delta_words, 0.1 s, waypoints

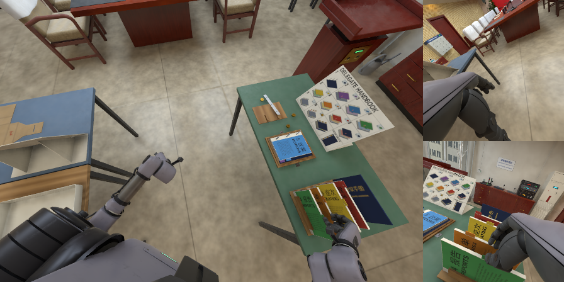R 497 690 -64, 5 92 38, 96 -15 24, 16, tips 15 31 124, 22 63 125, 5 63 125, -12 63 122, -32 64 109. L -249 803 206, 4 100 5, 72 0 -69, 96, tips 15 12 123, 26 -105 124, 5 -106 125, -16 -106 122, -40 -102 103. Base. Camera 878, 0 92 39, 100 0 0

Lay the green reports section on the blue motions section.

R down 4 near 1 tipaway 0 open 1t501500499i500500500m500499501r500499500l500500500 L left 1 B500500500
